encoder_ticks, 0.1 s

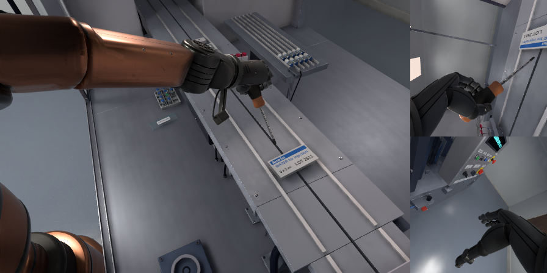R joints -23 38 5 110 -87 34 98, 502 21 1164, 0 0 -100, 100 0 0, 81, tips 13 -10 103, 18 89 104, 3 90 105, -11 90 102. L joints 50 53 -62 78 136 7 -121, 38 851 1103, -45 29 -84, -19 -96 -22, 26, tips 12 -19 104, 17 -58 105, 3 -58 105, -11 -57 102. Torso joints 303. Camera 434 595 1476, -63 19 -76, 38 92 -8
1783,2485,2110,3304,1054,2440,3159,81,13,-10,103,18,89,104,3,90,105,-11,90,102,2614,2647,1344,2930,3594,2130,671,26,12,-19,104,17,-58,105,3,-58,105,-11,-57,102,303

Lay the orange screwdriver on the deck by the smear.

1783,2484,2111,3304,1056,2441,3156,81,13,-10,103,18,89,104,3,90,105,-11,90,102,2608,2594,1335,3064,3625,2252,647,11,13,-41,97,17,-46,102,4,-52,103,-11,-53,101,302
